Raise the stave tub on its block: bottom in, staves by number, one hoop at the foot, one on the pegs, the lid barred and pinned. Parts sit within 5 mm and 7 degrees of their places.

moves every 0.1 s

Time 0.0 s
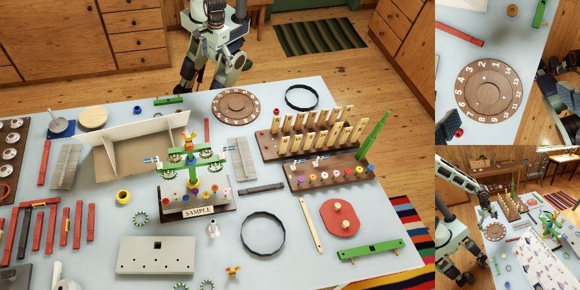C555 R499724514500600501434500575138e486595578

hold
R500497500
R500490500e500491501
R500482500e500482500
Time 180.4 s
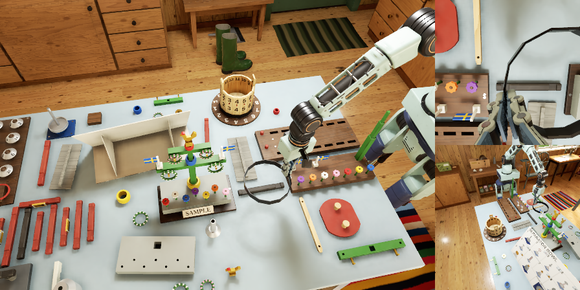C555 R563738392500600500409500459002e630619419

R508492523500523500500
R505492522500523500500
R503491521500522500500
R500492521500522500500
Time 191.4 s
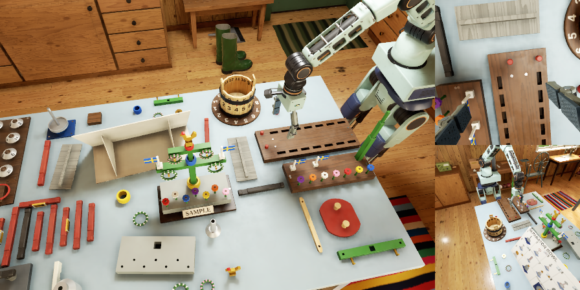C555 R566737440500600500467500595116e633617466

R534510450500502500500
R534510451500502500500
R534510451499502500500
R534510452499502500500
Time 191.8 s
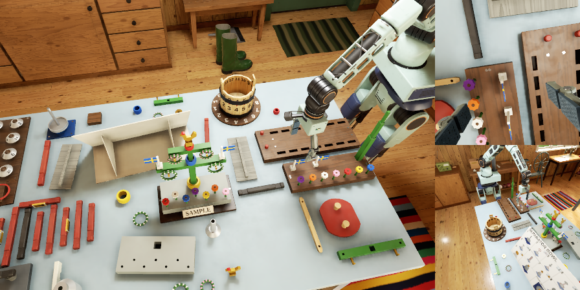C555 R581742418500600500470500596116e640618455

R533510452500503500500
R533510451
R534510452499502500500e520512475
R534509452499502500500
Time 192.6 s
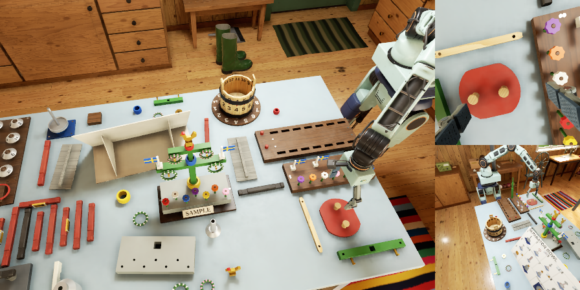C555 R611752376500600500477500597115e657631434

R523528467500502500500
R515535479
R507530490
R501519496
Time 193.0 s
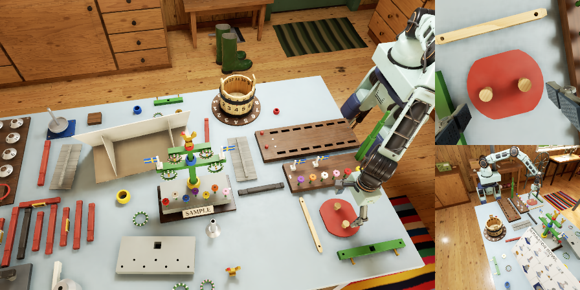C555 R616765368499600501479499598116e659644427

R499508499
hold
R500500501
hold
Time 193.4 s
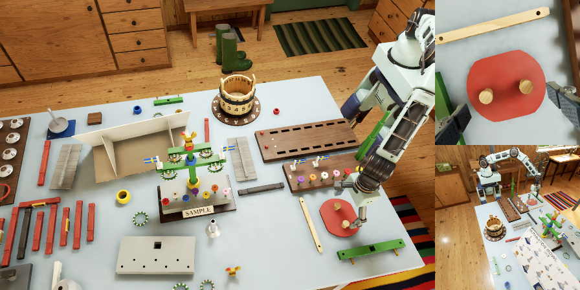C555 R616766368499600500479500598115e659646426

R500501500
R500506499
R500512499499500499500
R499519499
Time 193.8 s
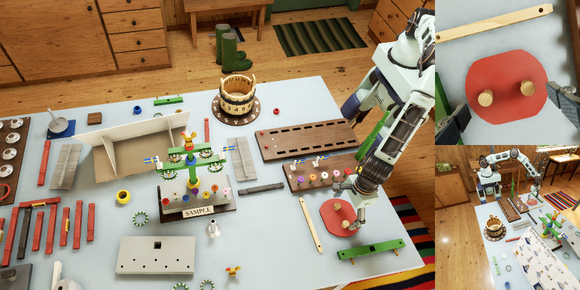C555 R616770368500600500479500598116e658648426

R499522499
R500521499
R500515499
hold
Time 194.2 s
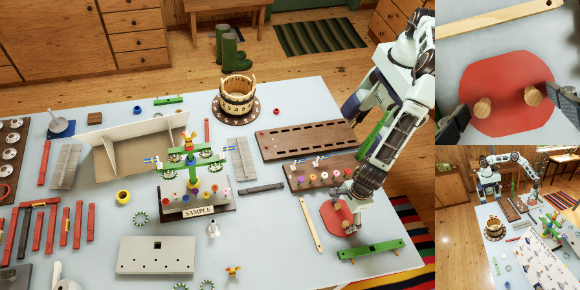C555 R616777368500600500479500598116e656654425

R500502500
hold
hold
R500500500500500500470
hold
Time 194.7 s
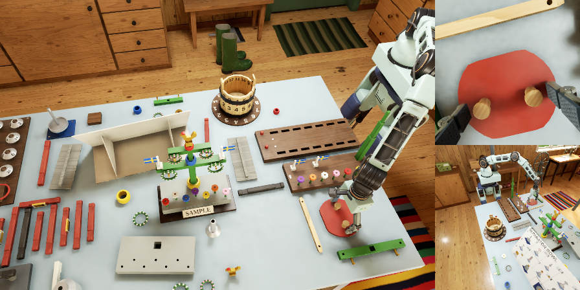C555 R616778368500600499479501598115e656654425

hold
hold
hold
hold
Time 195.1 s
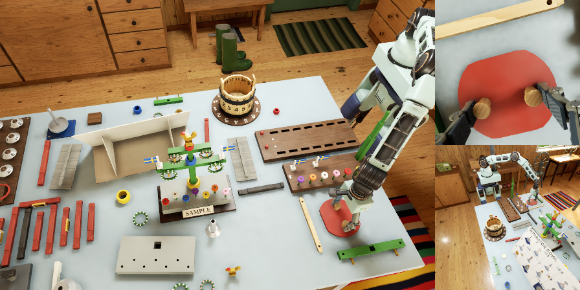C555 R616778368500600499479501598094e656654425

hold
hold
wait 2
R500493500
R500484501
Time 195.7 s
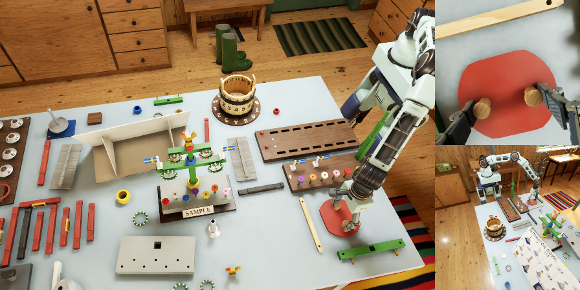C555 R616777368500600499479501598093e657654425

R498469502
R495457504
R489449510
R482449517
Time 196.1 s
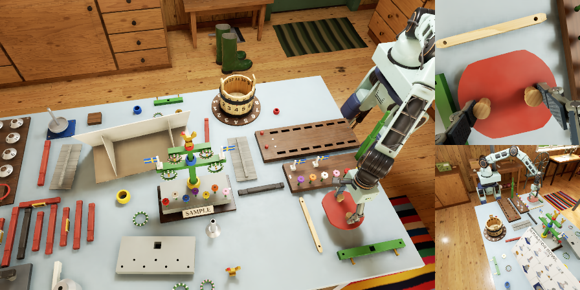C555 R614760370500600499479501598093e657641429

R472456525e494471517
R464465531e488478517
R460478535501501500500
R456485539
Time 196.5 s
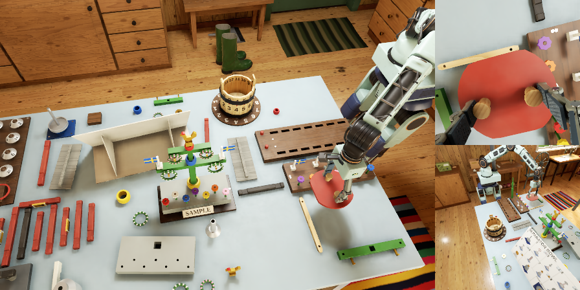C555 R599744382500600499479501598093e652630437

R456491540
R454492539
R455493539
R456493540
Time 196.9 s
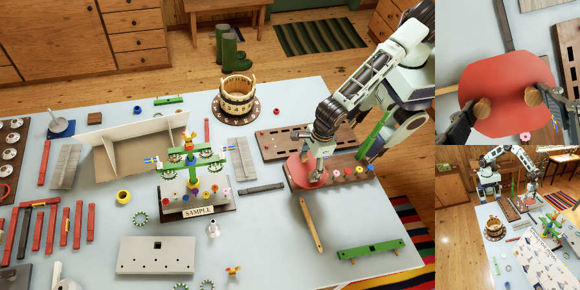C555 R579740400500600499479501598093e641628445

R457493542
R459493543
R461493545
R463492547
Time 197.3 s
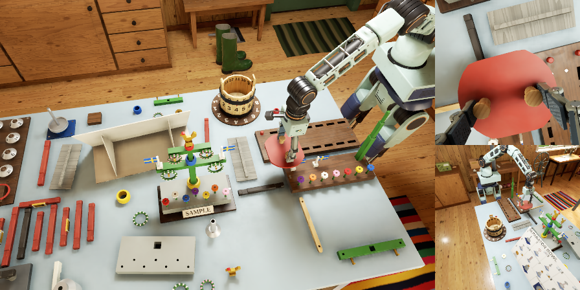C555 R561737418500600499479501598093e631629455

R466492549501501500500
R469493550
R472493552
R475493554
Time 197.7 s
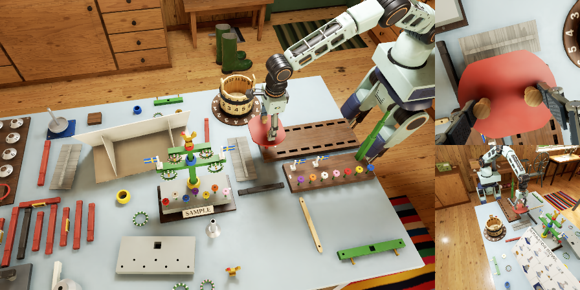C555 R547734440501600500480500598093e623629466

R477492555
R479492556
R480492557e489500525
R481493557e489503524
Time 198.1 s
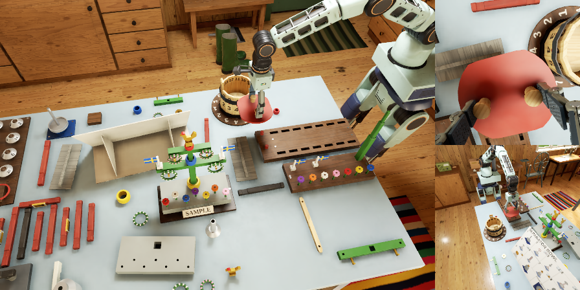C555 R537731465501600500480501598093e618628477

R482493556
R481492557501501500500
R481493557
R482494555
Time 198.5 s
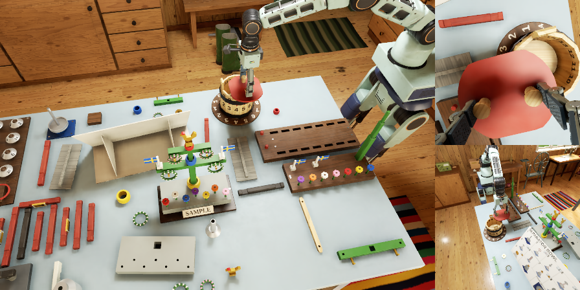C555 R529728489501600500481500598093e612632490

R484494548
R487497539
R491503524
R496508511
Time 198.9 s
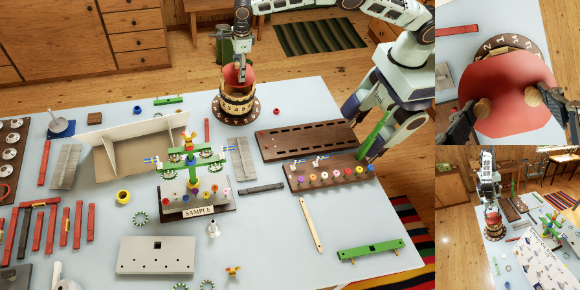C555 R523727507501600500481501598093e608638500

R499506503
R500502500
hold
hold
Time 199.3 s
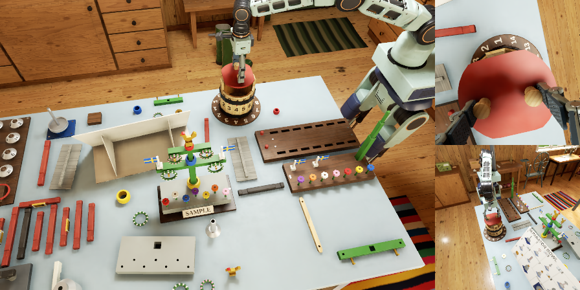C555 R523729507501600500481500598093e608639500

R501504499
R502508499
R502510499
R501510499
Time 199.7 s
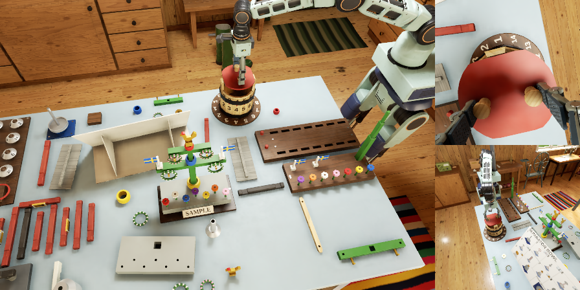C555 R524732507501600500481500598093e608639499

R501514499
R500517500
R499518500
R500517500
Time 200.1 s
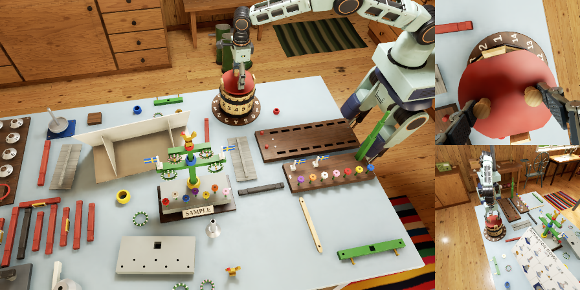C555 R524739507501600500481500598093e607642499

R500514500
R500510500
R500505500
R500501500499500500514
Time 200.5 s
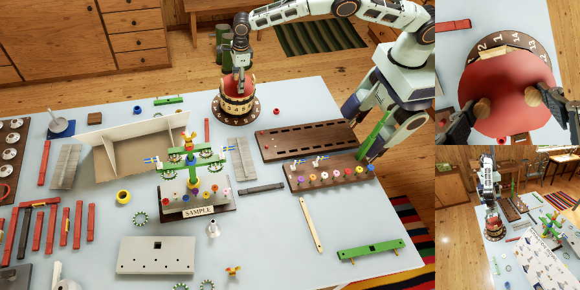C555 R524743507501600500481500598093e606644499

hold
hold
R500500500
hold
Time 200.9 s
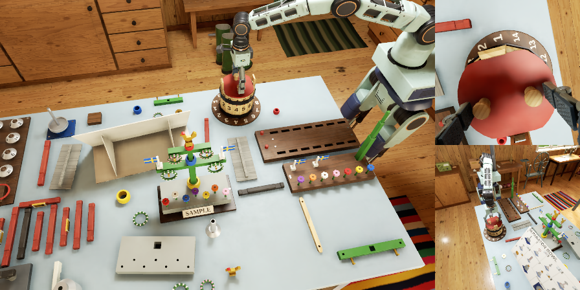C555 R524743507501600499481501598108e606644500

hold
R500492500
R501483499500499500500
R503468494500497500500
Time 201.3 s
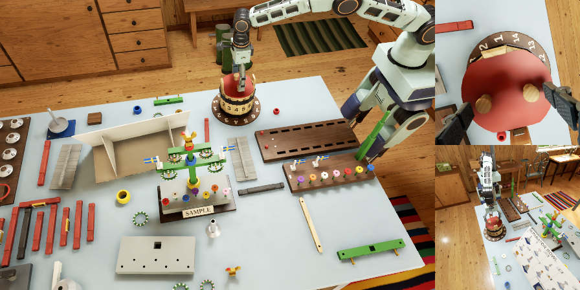C555 R524738506501600499480501598108e606642500

R506458487500495500500
R512456474499491501500
R519467461498486501460
R524483450497482502460e522467479
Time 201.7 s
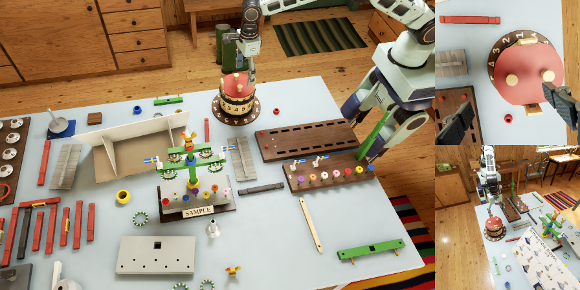C555 R530722493499600497463502593103e614628495

R526499445497480502460e521474478
R527509445497480501460
R527513444497480501460
R526514445496480502460
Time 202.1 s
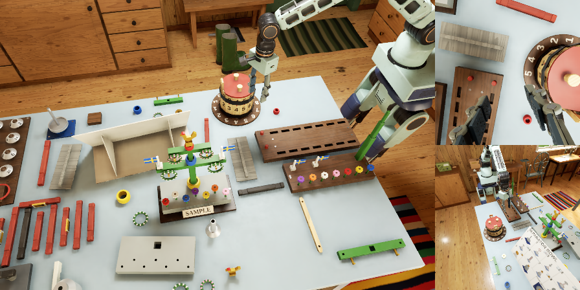C555 R542726469497600492437505577050e622618487

R526514445496480502471
R527514445497480502500
R527514444497479502500
R526514445496480502500
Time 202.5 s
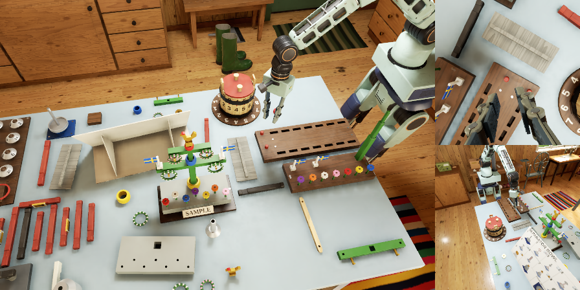C555 R554732445497599486416505554028e626616480

R527515445496480502500
R527515445496480502500
R527514445496480502500
R526514446497480502500
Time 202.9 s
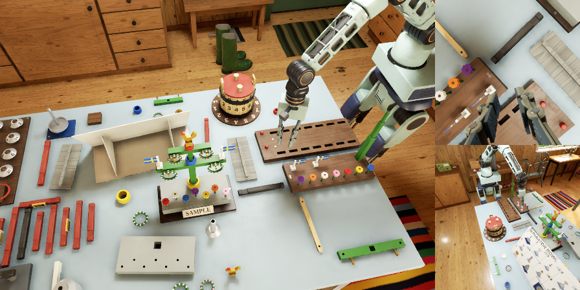C555 R566739421499598481403505526028e627618474

R526514445497480502500e501513478
R527516444496480502500e501515477
R527519446496481502500
R523527452497483502500
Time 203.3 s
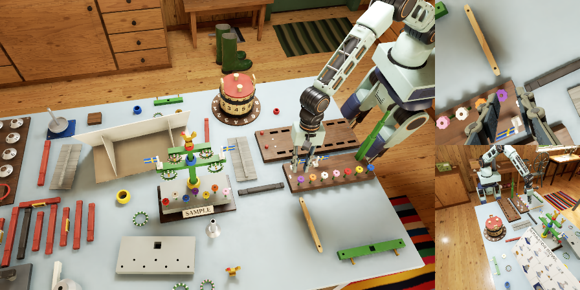C555 R578747397503597476400502496028e627625464

R520536458497485502500
R514544471497489501500
R508545483498493501500
R504536492
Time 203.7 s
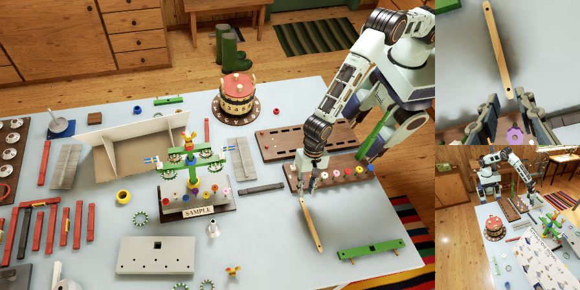C555 R584765386506597475402501481028e624640455

R502522497
R500510500
hold
hold
hold
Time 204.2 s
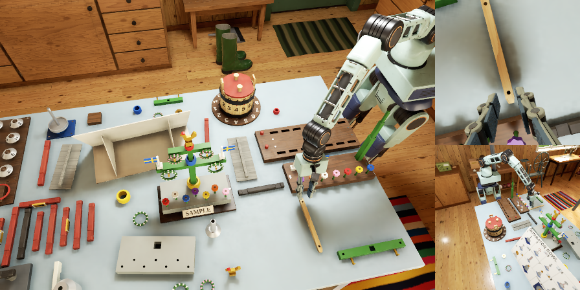C555 R584769385505597474402500481028e623644454

R500505500
R499511500
R499517500
R499520500
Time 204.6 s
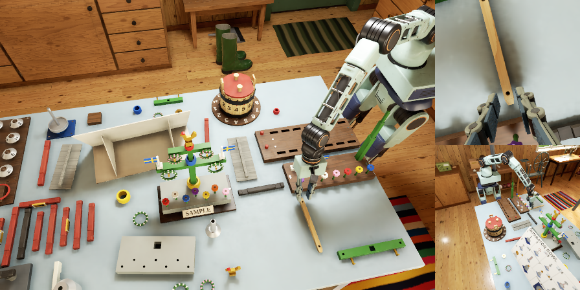C555 R584774385505597475402500481028e622648454

R500519500
R500514500
R500506499
hold
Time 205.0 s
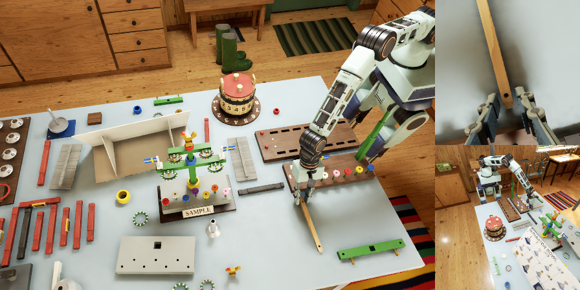C555 R583780385505597474402500481028e621652453

hold
hold
R500500501500500500472
hold
hold
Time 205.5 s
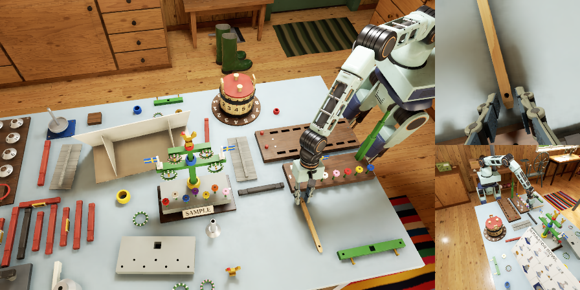C555 R584780385505597474402500481028e621652453

hold
hold
hold
hold
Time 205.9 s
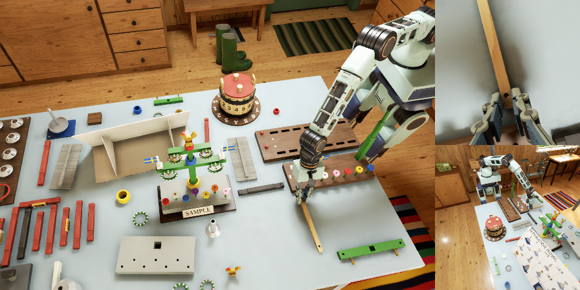C555 R584780385505597474402500481015e621652453

hold
hold
hold
R500493499
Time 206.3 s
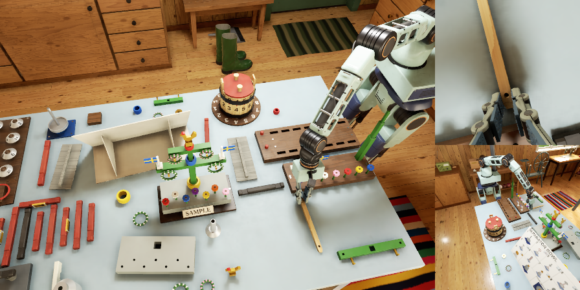C555 R584780385505597474402500481015e621652453

R500483500
R500468500
R500456502
R501447507500502500500
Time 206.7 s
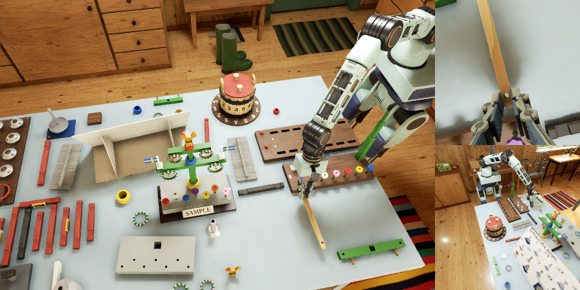C555 R583767385505596474402500481015e623642455

R503445515500504499500
R505450528500508499500
R506459541501512499500e519451524
R508472551501515499500
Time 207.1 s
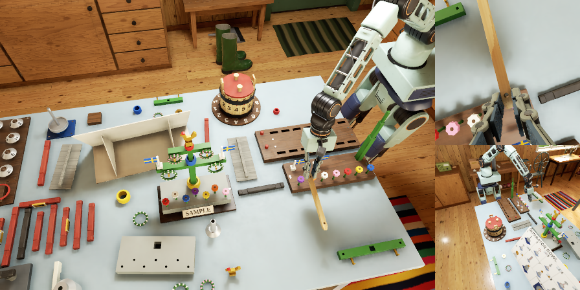C555 R585745397501596474400500493015e630621464

R509485557501517499500
R510495559500518499500
R510499560500518499500
R510500560501518499500
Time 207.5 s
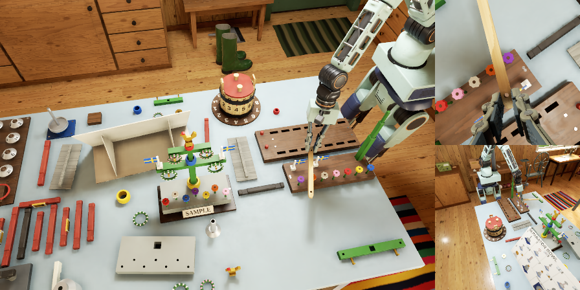C555 R590741423495596474402500520015e636607478

R510501560501518499500
R510501560501518499500
R510501561501518499500
R509500560501518500500
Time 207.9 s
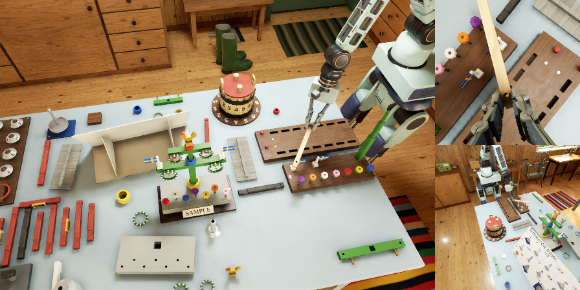C555 R594741449488597477411501546015e641599491

R509500560501518500500
R510500561500518499500
R510501560500518499500
R509501561501518500500
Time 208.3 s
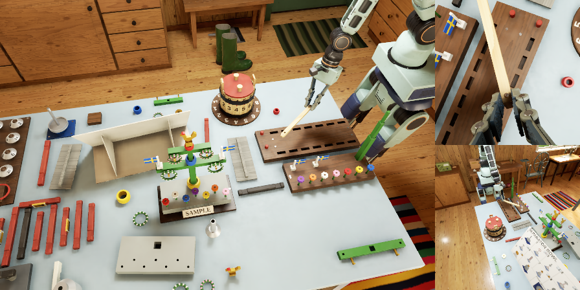C555 R598741475483597481427501569015e645595505

R510500561501518500500
R510500562501518499500
R510501562501519499500
R508501560501519500500
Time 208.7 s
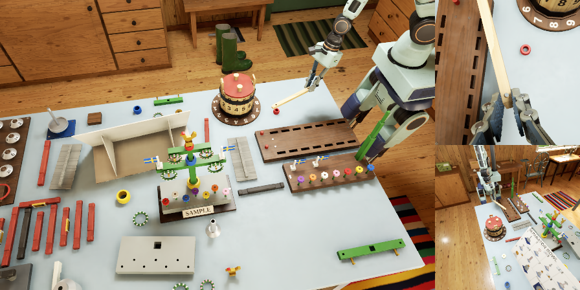C555 R602741502479597487449501586015e651592518

R505500555500518500500
R493500541500518500500
R481501526501516500500
R478501511501512499500
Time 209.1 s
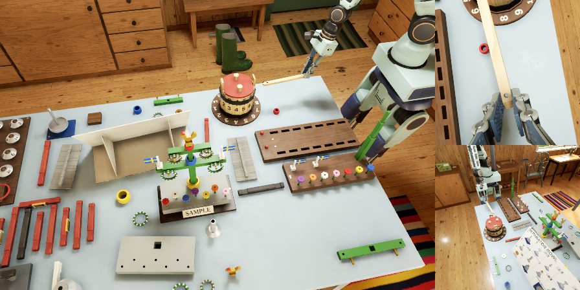C555 R600741521476597492474501597015e652593524

R482500501501508500500
R490499499
hold
hold
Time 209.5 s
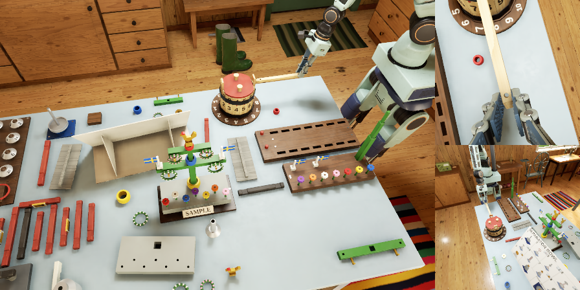C555 R595741521475597495481500598015e649594520

hold
R497501499500500501500
R493502498
R491502498499500501500
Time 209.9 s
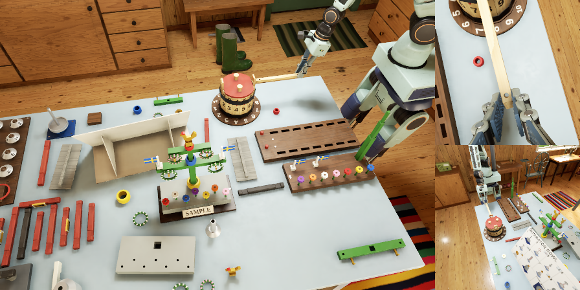C555 R594742521474597495481500598015e648594521

R490501498
R488500498
R485500497e492503488
R479500496e488505484
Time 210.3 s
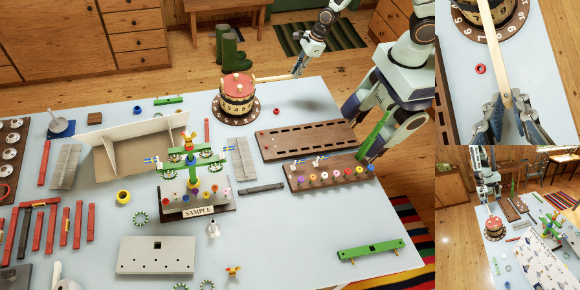C555 R588742520474596494481501598015e645596519

R473500494e485507485
R469500494e484509486
R467500494e484510486
R467500493e484511487
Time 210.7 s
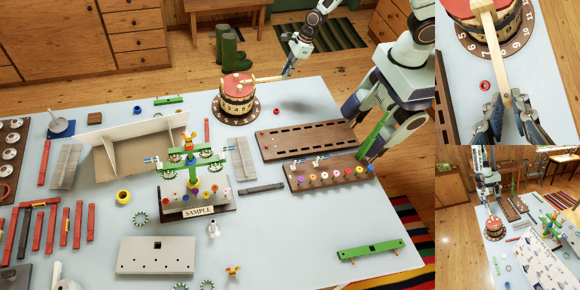C555 R575742517474596494481501598015e638600512

R467500493501500501500e484511488
R469500494
R473500495
R479500496500500500500
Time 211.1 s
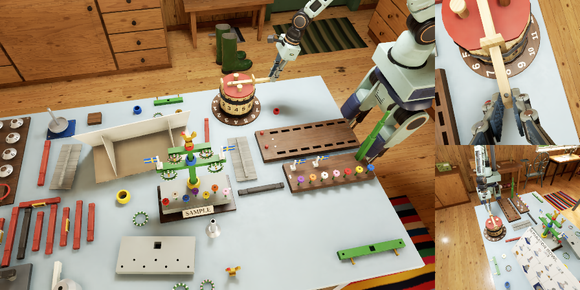C555 R562742514474596495481500598015e632604507

R484500497
R486501497
R487501497
R484501497
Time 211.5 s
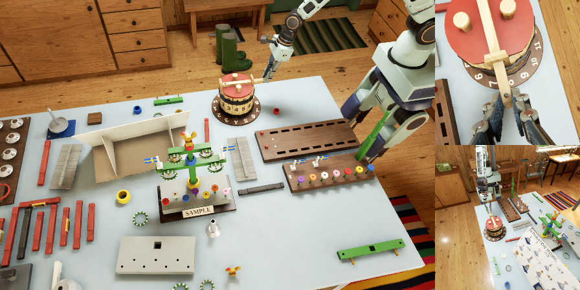C555 R555742513474596495481500598015e629607505

R482501497
R483501497
R487501497
R490501498
